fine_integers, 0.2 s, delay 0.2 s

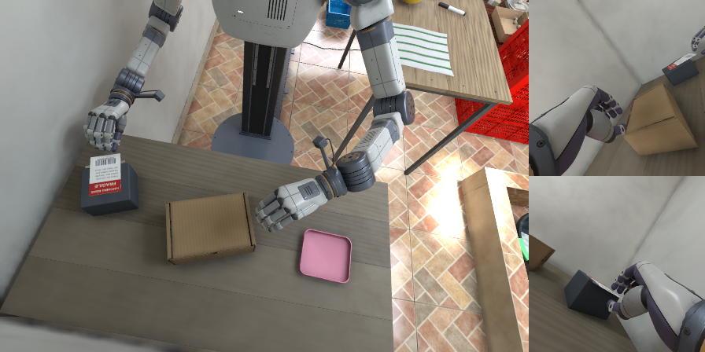R 474 -348 878, 86 5 -50, 50 3 86, 21, tips 15 29 124, 21 65 125, 4 64 125, -13 65 122, -28 67 109. L 607 101 954, 36 -50 -79, -44 65 -62, 20, tips 15 -30 125, 21 -64 126, 4 -64 125, -13 -65 122, -27 -67 109. Base. Camera 819 74 1583, -44 1 -90, -16 98 9
47421,-34791,87802,15500,16359,9438,2078,1505,2886,12443,2130,6479,12536,427,6448,12541,-1270,6492,12153,-2754,6728,10903,60687,10112,95435,-8228,26685,-9157,1951,1524,-2952,12461,2079,-6414,12573,390,-6392,12539,-1274,-6486,12201,-2721,-6728,10905,0,0,0

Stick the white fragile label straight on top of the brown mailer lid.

50407,-34577,87841,15537,16272,9400,746,1512,3561,12447,2074,5676,12546,427,5639,12552,-1272,5681,12161,-2756,5904,10904,60701,10136,95432,-8231,26687,-9162,1919,1513,-2983,12413,2079,-6321,12523,389,-6410,12541,-1276,-6480,12203,-2713,-6713,10902,6,-2,0
